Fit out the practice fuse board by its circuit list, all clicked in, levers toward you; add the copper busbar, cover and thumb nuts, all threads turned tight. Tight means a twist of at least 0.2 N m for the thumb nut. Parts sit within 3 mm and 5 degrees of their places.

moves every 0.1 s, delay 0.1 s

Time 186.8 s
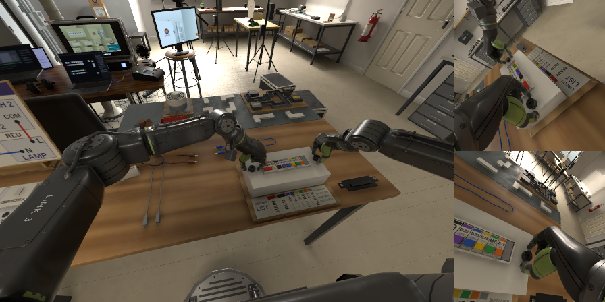C547 R587614351500600500494500600020t515522624i515570625m506543570r490540562l478540556e630551263 L525615336499600501400500490020t515478625i515428626m507457571r490460561l478460556e434560300

R500499500500466500500m500500502r500500502 L499499498499465499500r500500502e496494500
R499498499501466500500r500500502 L499498498499465499500m500500501r500500502e501515499
R498498498501465500500m500501502l501500501 L499499499500464499500l500500502e504531497
R498498498501463500500 L499499500501463500500r500500501e512532497
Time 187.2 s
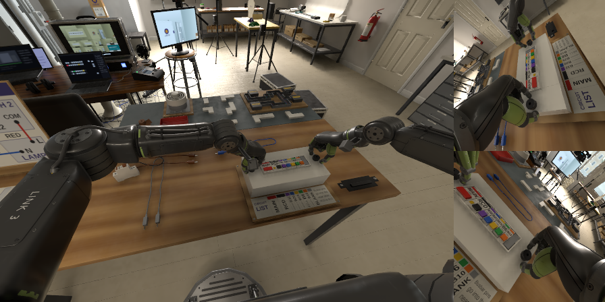C547 R588615351500600499447500585019t515523624i515571625m506543573r490540565l478540558e630551263 L524615336500600500418500443019t515477625i515429626m506456573r490460565l478460557e431558300

R499498499501461501500 L499500500500461500500
R499498499500459501500l500499501 L500499500500458500500
R499499499500453500500 L500499499500452500500l501501501
R498499499501447500500 L499499499500446500500
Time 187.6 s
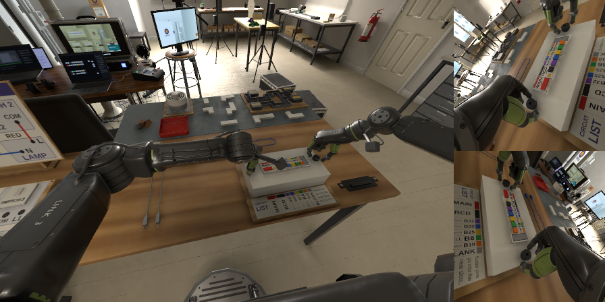C547 R588615351500600500410500543019t515523624i515571625m506544574r490540566l479540559e626551272 L524615336501600500462500407019t515477625i515429626m506457574r490460566l478460559e438567299

R498499499501448501500 L499499499500448500500e549500499
R498499499501455501500 L499499498500454501500e545491498
R499498498500471500500 L498499498500471501500
R499497498500488499500 L499498498500488501500
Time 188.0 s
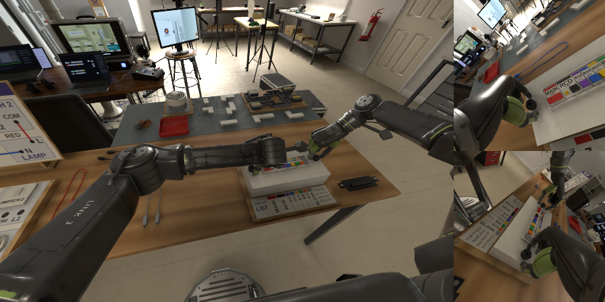C547 R588615351499600500404499473019t515523624i515571625m506544574r490540566l478539560e616553288 L524615336501600500534500406019t515477625i515429626m506457574r490460566l479461560e455568299

L498499498
hold
Rt500503500i500497500 Lt500496500i500504500
R499500499t500505500i500495500 Lt500494500i500506500
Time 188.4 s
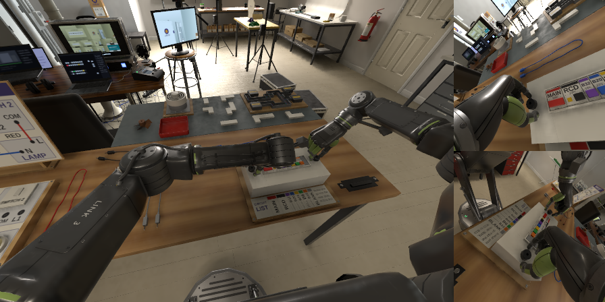C547 R588614350499600500407499463019t515523624i515571625m506544574r490540566l478539560e614553291 L524615336500600500544500410019t515477625i515429626m506457574r490460566l479461560e458567298

R499501499500501500500 L499499499500501500500
R499501498500503500500t500504500i500495500 L499499499500503500500t500495500i500506500
R499499498500506500500t500504500i500495500 L499499499500506500500t499500500i500506500
R499498498500513500500t500499500i500499500 L499498499500513500500t500496499i500504499
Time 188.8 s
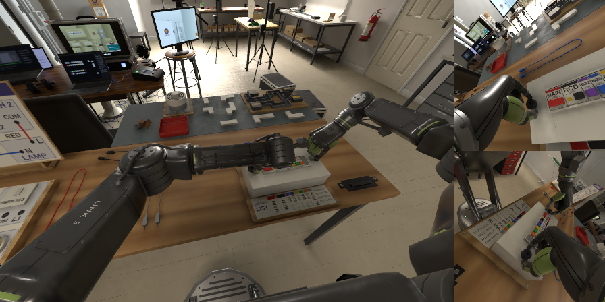C547 R588615350499600500406499465012t515528624i515566626m506544574r490540566l478539560e615553290 L524615336500600500542500409012t515472625i515434626m506457574r490460566l479461560e458567298

R499499499500521499500t501508498i501492498m500500499r500500499l501500499 L499499499500522500500t501486496i502513496m500500498r500500498l500499498e481493504
R499499498500533499500t502518494i502483494m500500497r500500497l501500497 L499499498500533500500t502477492i504521492m500500497r500500497l501500497
R499499498500542500500t503526491i504476490 L499499498500542500500t502473490i504524490m500500497l501500497
R499498498500547500500t504525491m500500497r500500497l501500497e521494463 L500498498500547499500i504525490m500500497r500500497l501500497e478499502
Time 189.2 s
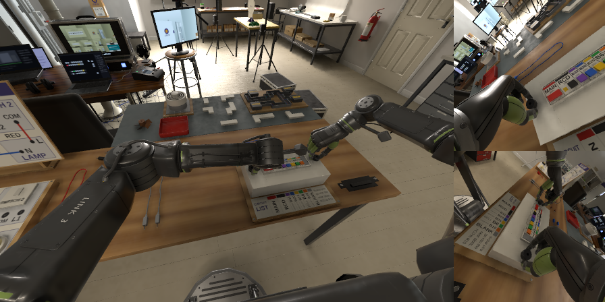C547 R587615350500600500400500496010t514529624i515563625m507544573r490540565l479539558e620553283 L524615336499600500511500401010t516471624i516436626m506456572r490460564l479461558e449565300

R499498498500548500500t506526491i504477491m500500497r500500497l501501497 L500498498500549499500m500500497r500500497e465495499
R499498498500544500500m500500497 L499498498500546499500m500500497l500500498
R499498497500541500500t508526491m500500497r500500497l500500498 L500498498500541499500t506474491m500500497r500500497l500500498
R498498498500538500500i504478492m500500497r500501497l500500498 L501498498500538500500t508476491i497525489m500500497l500500498e488485500
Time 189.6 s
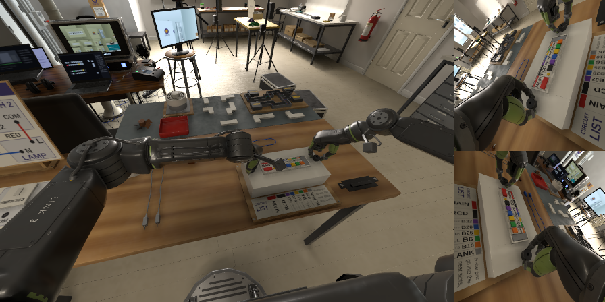C547 R588615351500600500419500559009t512529624i515562625m507544569r490540561l479540555e628551268 L524615336499600500445500416007t511469624i523437626m506456568r490460561l479461555e434563299

R498498498500536500500 L500498498500537500500t510475491i497525489m500500497r500499497l500499498e495476502
R498498498500535500500m500500497r500501498l500501498 L500497498500535499500e501485502
R497499498500535500500 L499498499500535499500t511474491m500499498r500499498l500499498
R497498498500536499500t508525491i502477491m500500497r500501498l500501499 L499498499500537500500i504524490m500499498r500499498
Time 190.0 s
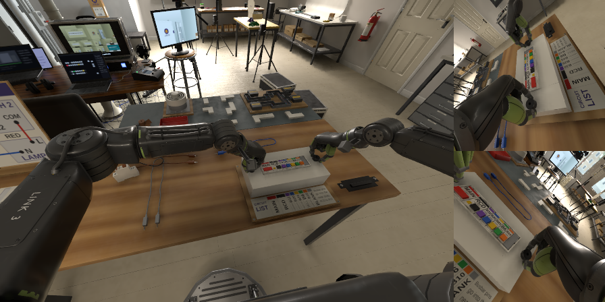C547 R588615350500600500455500590009t512530624i517563625m507544566r490541558l479540553e630551261 L524615336499600500413500451009t512470624i517437625m506456565r490460558l479460553e430557299

R497498498500537499500 L499498498500538500500
R497498499500541499500 L499498497500541500500t502474490r499499499l500499499
R497498499500544499500t508525491m500501500r499501499l500501499 L499499496500545501500
R497498499500542499500e488498533 L499499496499544501500i499526489r500498500
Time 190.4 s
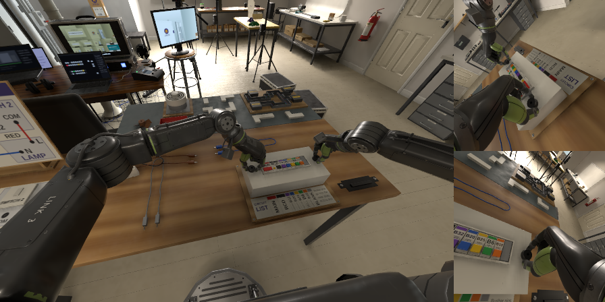C547 R588615350499600500516500599009t513530624i515563625m507544563r490542556l479541551e629551265 L524615337500600501401500511009t518470624i521436626m506455563r490458556l478459551e437563300

R497497500500537499500 L499498496499538501500
R497497500500525499500 L499498496500526500500
R497497500500511499500
L498498497500503501500t506474490
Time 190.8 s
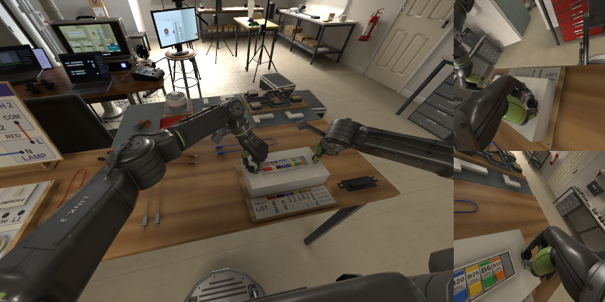C547 R588615350500600500563500578009t513530624i515563625m507545563r490542556l478542551e624551275 L524615336501600500420500559009t516470624i521437626m506455563r490457556l478458551e454564299

hold
R497497501500500500500
R499498499t508526490r500501500 L499499498500500500500
hold
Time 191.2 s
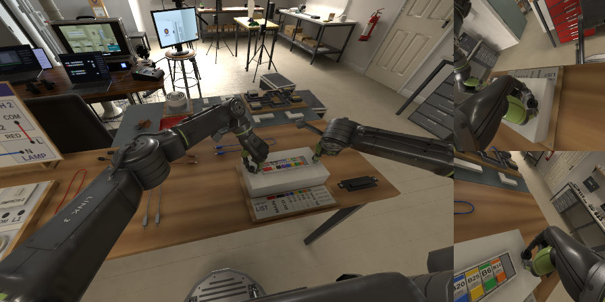C547 R588615350500600500565500576009t514530624i515563625m507545563r490542556l478542551e624551276 L524615336501600500421500562009t517470624i521437626m506455563r490457556l478458551e456564299

Lt507474490
hold
R498498500
R497498501t503513496i502488496 L498498497t503486496i498515495
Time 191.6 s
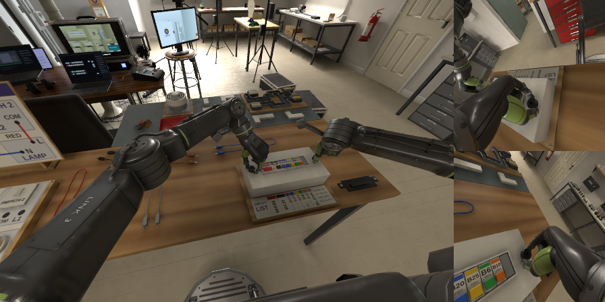C547 R588615350500600500565500576009t516530624i515563625m507545563r490543556l478542551e624551276 L525615337501600500421501562009t518470624i521437626m506455563r490457556l478458551e457564299

R496497502500498500500t499500500i500499500 L497498496500499501500t499500500i500501500
R496497502500492500500t500498500i500502500 L497498497500495501500t499502500i501498500
R497498501500484500500t501496500i500504500 L497499498500488501500t500503500i502496500
R498498500500473500500t501495500i500506500m500500502r500499502l500499501 L497499498501479501500t500506500i500493500m500501503r500501502l500501501
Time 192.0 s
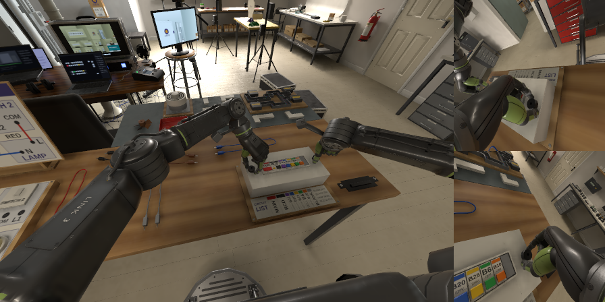C547 R587615350499600500561500579013t514527624i515565626m507545563r490543556l478542551e624551275 L525615336501600500420501559013t517473625i521435626m506455563r490457556l478458551e455564299

R499499499500461500500t501495500m500499505r500500504l501498505 L498499498501470500500t499505500i496493500m500500506r500502505l501502505
R500499498501454500500t500497500i500503500m500500506r500499504l500499504 L499499498500466499500t498503500i495497500m500500506r500501504l500501504e464499500
R501499498501457500500t500499500m499500506r500497504l501498504 L500499498500468499500m500500506r500503504l501502504
R501498499501462501500m499500506r500498504l500499504 L500498499500472500500t499499500i498501500m500501505r500502504l500501504
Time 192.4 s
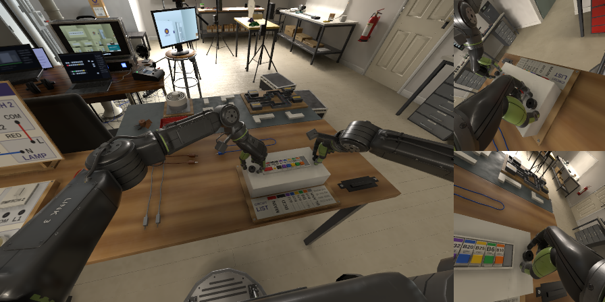C547 R587616350500600499514501599020t515522624i515571626m507544567r490543560l478540554e629551265 L525615336500600500403500524021t516478625i518428626m506456568r490458560l478460554e441565300

R500499500501465501500m500499504r500499504l501499504 L499499499500474500500m500501504l501501504
R500499500501466500500m500499503r500500504 L498499499500474499500i499500500l500499503
R499499499501466500500r500500502 L499499498500474499500r500500502l500500502
R498498499500466500500m500500501r500500502l500500501 L499499498500475499500l500500501
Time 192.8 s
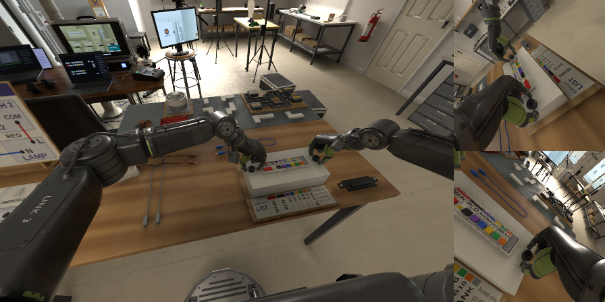C547 R588616351500600500461500592020t515522624i515571625m506543573r490540564l479539559e630552262 L524615336500600501401500484019t515477625i516429626m506457573r490460564l479461559e432561300

R499498499501465500500r500500501 L499498499500474500500e497502499
R499498498501461501500 L499499499500471500500m500499501r500499501
R498498499501458501500 L500499499500469500500
R498499499501454500500 L500499499500466500500
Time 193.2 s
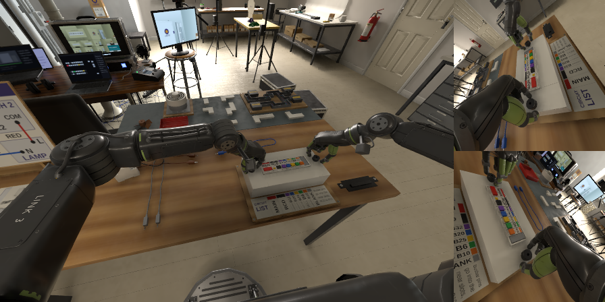C547 R588616351500600500420500560020t515522624i515571625m506543574r490540566l478539560e628552268 L524615336500600500415500447019t515477625i515429626m506457574r490460566l479461560e430560299

R499499499501448500500 L499499499500461499500
R499499499500443500500 L499499499500457499500
R498498498500441500500e464503551 L499498499500455499500
R499499498501440500500 L499499499500455500500
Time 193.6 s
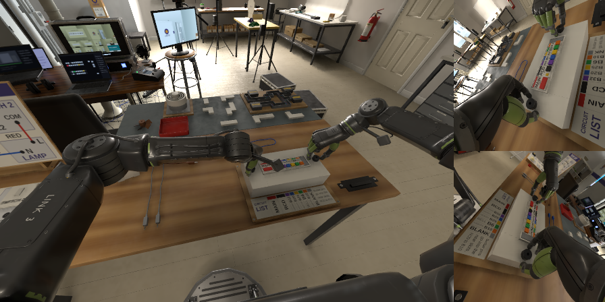C547 R588616351500600500401500490020t515522624i515571625m506543574r490540566l478539560e619555284 L524616336500600500457500410020t515477625i515429626m506456574r490460566l479461560e436562300

R500498498501440500500e459496543 L499499499500455500500
R499498498500444499500 L500499498500458500500
R500497499501451499500 L499499498500463500500
R500498498501464499500 L499499498500473501500e528503496
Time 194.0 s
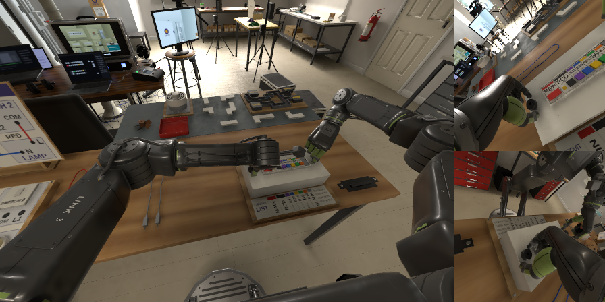C547 R587616350499600500443499418020t515522624i515571625m506543574r490540566l478539560e604554301 L524616336501600500520500402020t515477625i515429626m506456574r490460566l479461560e451564300

R500498498500482498500 L499499498500487501500
hold
hold
L499499499500500500500
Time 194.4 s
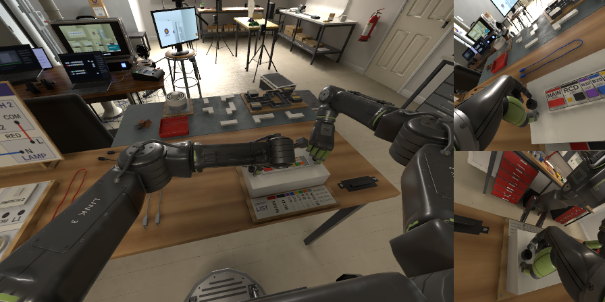C547 R588615350500600500473500404020t515522624i515571625m506543574r490540566l478539560e600553304 L524615336500600501543500410020t515477625i515429626m506456574r490460566l479461560e458565299

Lt500494500i500507500
L500499499500501500500
L499499499500502500500t500494499i500508499
L499498499500504500500t500494499i500508499
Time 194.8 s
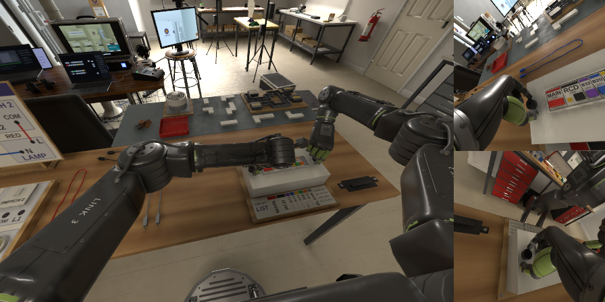C547 R588615350500600500473500404020t515522624i515571625m506543574r490540566l478539560e600553304 L524615336500600500543500410013t515473625i516434626m506456574r490460566l479461560e459565299

L499498499500509500500t500491498i501510497m500500499r500500499l500500499
L499499499500518500500t501482495i503519494m500500497r500500497l501500498
L499499498500529500500t502474490i505526489l501500497e475493504
L499498498500539500500t502474490m500500497r500500497
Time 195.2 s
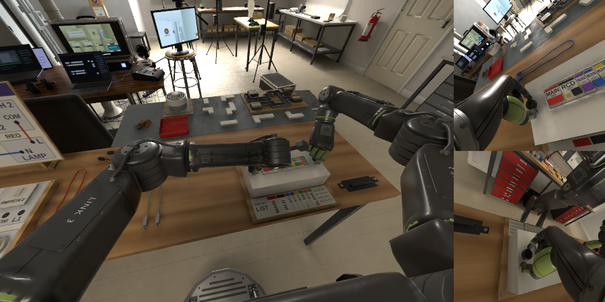C547 R588615350500600500473500404020t515522624i515571625m506543574r490540566l478539560e600553304 L524616336500600500529500404010t515472625i515437626m506456573r490460565l479461559e454565299

L499498498500546499500t502474490i502526489m500500497r500500497l501500497
L500498499500549499500t506475491i497526489m500500497
L501498499500549500500t509475491m500500497r499500497l500500498e468494498
L500498498500548500500t512475491m500500497r499500497l500500498
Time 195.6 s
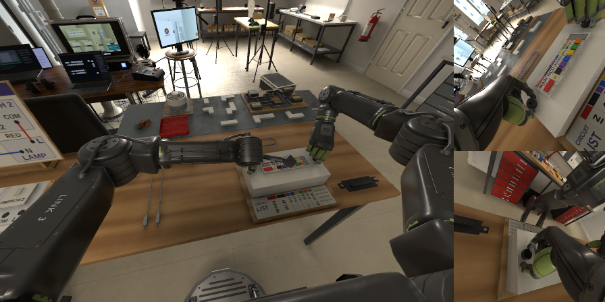C547 R588615350500600500473500404020t515522624i515571625m506543574r490540566l478539560e600553304 L524616336500600500466500406007t510469623i525438626m506456569r491460561l480461555e439562300

L499498498500545500500e483485499
L500498498500541500500m500500497r500499497l500499498e494478501
L500498498500537500500e501488501
L500498497499535500500m500500497
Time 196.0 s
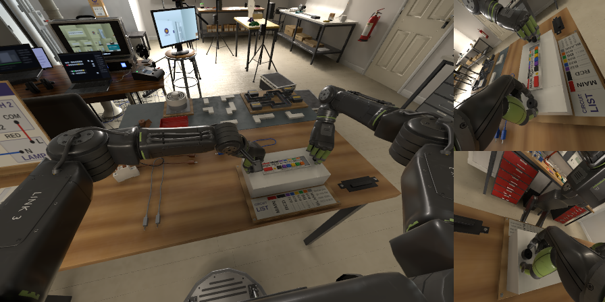C547 R588615350500600500473500404020t515522624i515571625m506543574r490540566l478539560e600553304 L524616336499600501415500447009t517470624i519437626m506456566r490460558l479461553e431556299

L500499497499535500500m500499498r500499499l500499499
L500499497500537500500
L499499497500541500500
L499499497499544501500r500499499l500499499
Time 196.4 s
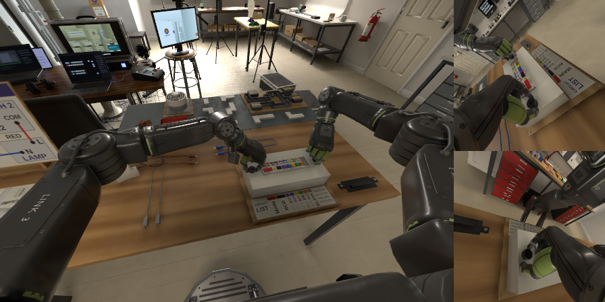C547 R588616350500600500473500404020t515522624i515571625m506543574r490540566l478539560e600554304 L525616336500600501400500496010t518471624i519437626m506455563r490459557l478459551e435561299

L499499497499543501500
L498499497500538500500
L498498497501526500500
Lt502474491r499499500
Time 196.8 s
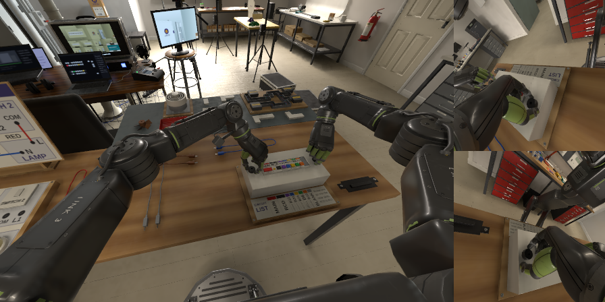C547 R588616350500600500473500404020t515522624i515571625m506543574r490540566l478539560e600554303 L525616336501600500416501554010t519470624i519437626m506455563r490458556l478458551e452564299

hold
L497498497500500501500
hold
L499499498500500500500
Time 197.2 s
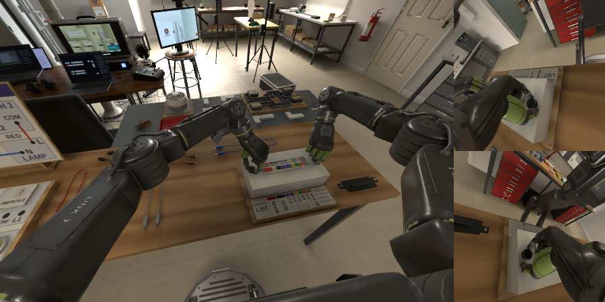C547 R588616350500600500473500404020t515522624i515571625m506543574r490540566l478539560e600554304 L525616336501600500421501562010t517471625i519437626m506455563r490457556l478458551e456564299

Lt505474490i501526489
hold
hold
hold
L498498497501499501500t502486496i500514495
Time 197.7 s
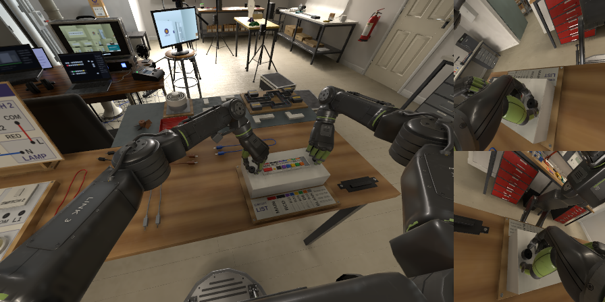C547 R588616350500600500473500404020t515522624i515571625m506543574r490540566l478539560e600554304 L525616336501600500421501562010t518471625i519437626m506455563r489457556l478458551e457564299

L497498497501497501500t499500500i499500500
L497499497501489501500t500502500i500498500
L498499498501479501500t501504500i501496500
R499498498500501500500 L498499499501466501500t501506500i500492500m500501503r500501502l500501501e462497502
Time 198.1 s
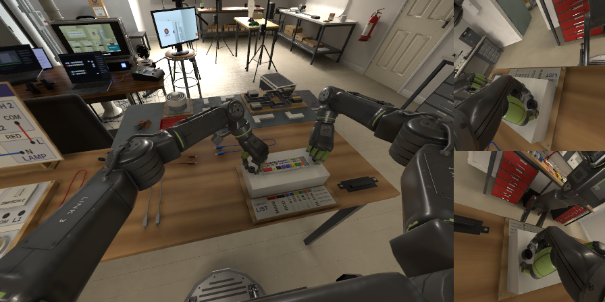C547 R588616350500600500473500404020t515522624i515571625m506543574r490540566l478539560e600554304 L525616335501600500415500553014t516474625i519435626m506455563r489457556l478458551e453564299

R499498498500502500500 L498499500500457500500t500505499i498493499m500501507r500500504l501502505
R499499498500502500500 L498498499500456499500t498502499i497496499m500502507r500501504l500501504
R499499499501502500500 L499498498501460499500t498499500m500500506r501503504l501502504
L500498498501464499500i498500500m500500504r501502504l501501504e483477500
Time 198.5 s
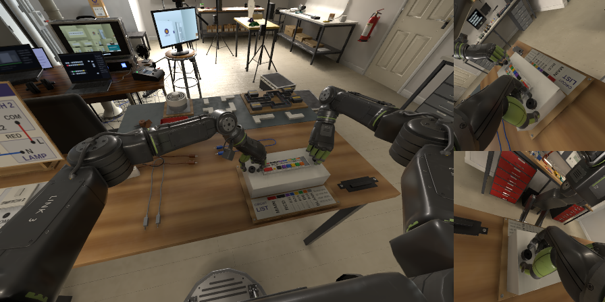C547 R588616350500600500470500404020t515522624i515571625m506543574r490540566l478539560e600554304 L525616336499600500400499497021t516479624i517429625m506457570r490458560l478460555e437562300

R500499498500501500500 L500499499500465499500m500500503r500501505l501501504e491482500
R500499498500502500500 L499499498499464499500i499501500m500500502l500499503e495500499
L499499498500464499500l500500502e499518498
R498498499500501500500 L499500499500462500500r500500501e507533497
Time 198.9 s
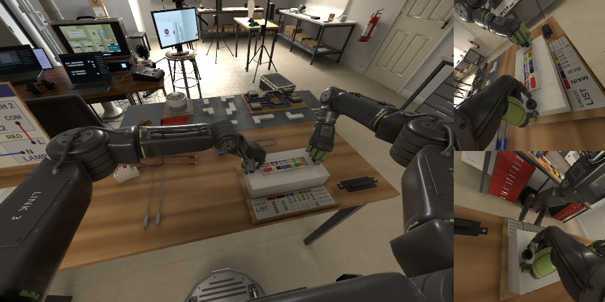C547 R588616350500600500468500405020t515522624i515571625m506543574r490540566l478539560e600554304 L524616335500600500415500447020t515477625i515429625m506457573r490460565l478461559e431557299

R498497499500502500500 L499499500500455500500m500500501e518530498
R499498498500502500500 L499499500500449500500
R500499498500502500500 L500498500501451500500
L500499499501458500500
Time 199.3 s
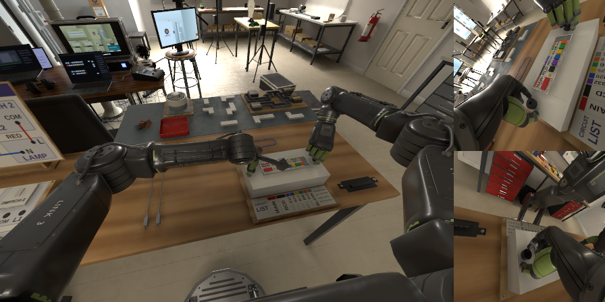C547 R588616350500600500466500406020t515522624i515571625m506543574r490540566l478539560e601554303 L525616336500600500466500406019t515477625i515429625m506457574r490460566l478461560e437567299

R499499499500501500500 L499499499501475500500
hold
R498498498
hold
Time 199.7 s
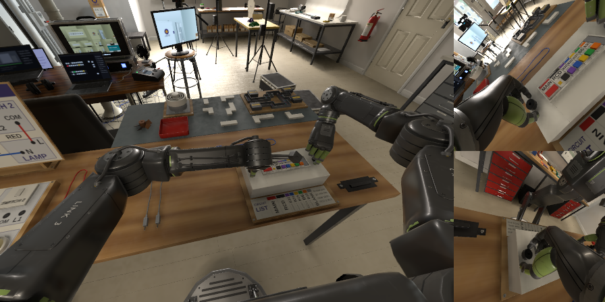C547 R588616350500600500465500406020t515522624i515571625m506543574r490540566l478539560e600554304 L524616336501600501496501400019t515477625i515429625m506457574r490460566l479461560e445569299

Rt500505500i500495500 Lt500494500i500504500
R501499498
Ri500495500 L498499499500501500500t500494500i500504500
Rt500504500i500495500 Lt500495500i500504500
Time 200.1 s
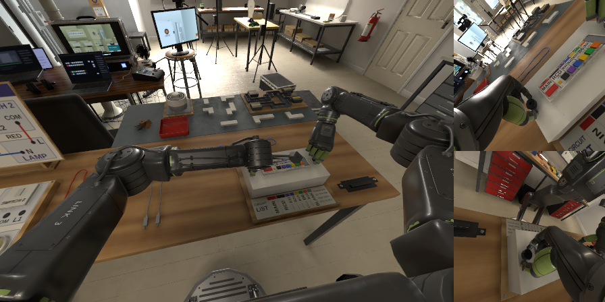C547 R588616350500600500465500406014t515526624i515568626m506543574r490540566l478539560e601554303 L524616336500600501495501400013t515473625i515432625m506457574r490460566l479461560e446569299

R499498498t500504500i500499500 L498498499500501500500t500500499i500504500
Rt500504500 Li500505500
Rt500508498i501490497 Lt501481494i502517495m500500499r500500499l500499499
Rt502526490i505471489m500500498r500500497l501501498 Lt504463485i506532485m500500497r500500497l501500497
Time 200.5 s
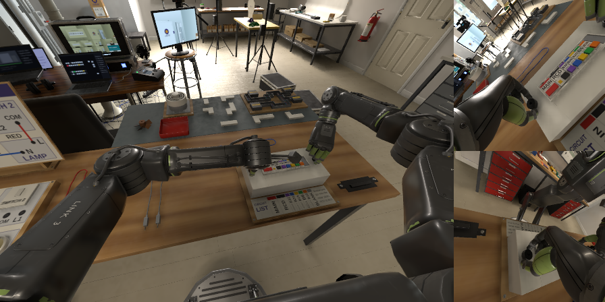C547 R588616350500600500465500406012t515529625i515567626m506543574r490540566l478539560e601554303 L524616336500600501494501400012t515473624i515434626m506457574r490460566l479461560e445569299

Rt505540479i509457477m500500497 Lt506451474i509542474
Rt506544475i510455472m500500497r500500497l501500497 Lm500500497r500500497l501499497
R499498498500503500500i509455472m500500497r500500497l501500497 L499499499500501500500t507452473i509542474m500500497r500500497l501499497
R499498498500516500500m500500497 L499499499500505500500t507453473m500500497
